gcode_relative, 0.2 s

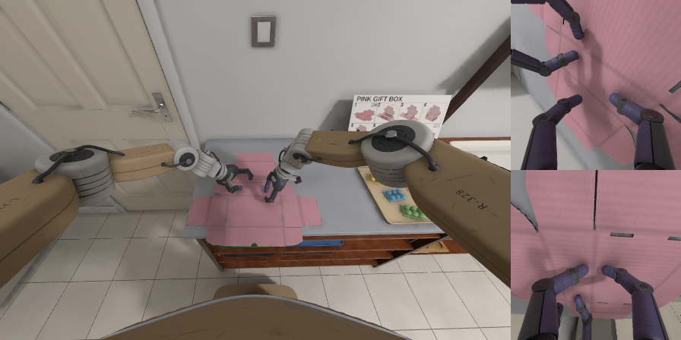R 477 -44 16, 0 35 -94, -100 -2 -1, 19, tips 0 -19 143, 0 16 143. L 522 44 36, 29 -52 -81, -39 70 -59, 40, tips 0 28 146, 0 -28 146. Base. Head 0 49. Camera 96 0 605, 66 0 -75, 0 -100 0

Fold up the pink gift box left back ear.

T1 G91 G1 X-0.2 Y0.5 Z0.1 A0.0 B0.0 C0.0 S34.7
T2 G91 G1 X-0.5 Y6.4 Z7.4 A-0.3 B-0.2 C-0.3 S40.4
